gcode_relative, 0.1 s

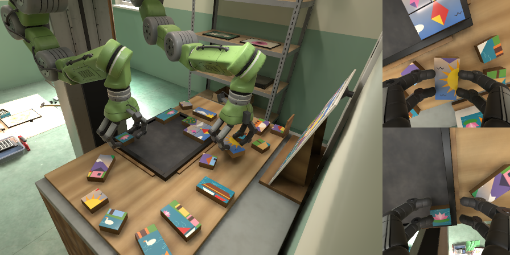R 373 -182 896, 0 0 -100, -10 -100 0, 48, tips 18 -32 131, 18 32 130, -18 32 130, -18 -32 130. L 635 5 908, 0 0 -100, 42 91 0, 38, tips 18 27 131, 18 -26 130, -18 -26 130, -18 27 130. Base. Camera 858 -512 1323, -49 68 -55, 79 61 5

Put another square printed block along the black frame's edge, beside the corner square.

T1 G91 G1 X26.4 Y-16.9 Z-0.5 A0.1 B0.1 C-5.4 S48.2
T2 G91 G1 X-12.0 Y-15.4 Z0.1 A0.0 B-0.1 C2.4 S22.8
